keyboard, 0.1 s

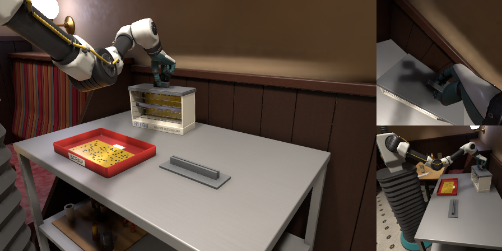R -109 182 1060, 0 100 0, 49 0 87, 12, tips 15 32 124, 24 59 125, 6 59 125, -10 43 56, -22 41 51. Base. Camera 367, -1 32 95, 100 2 0

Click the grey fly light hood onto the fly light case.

> a1 f7 s1 x12
